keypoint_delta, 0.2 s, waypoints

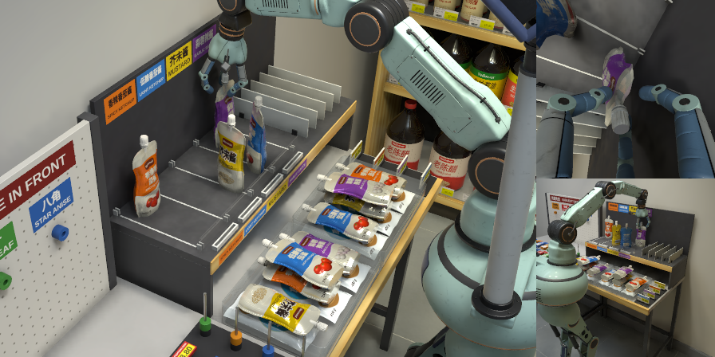R -76 887 1565, -15 98 9, -84 -17 52, 40, tips 0 -28 146, 24 14 146, -24 14 146. Base. Camera 1214, 3 60 80, 100 -4 0

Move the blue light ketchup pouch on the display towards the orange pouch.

R500463500i500500500m500500500 B500500500
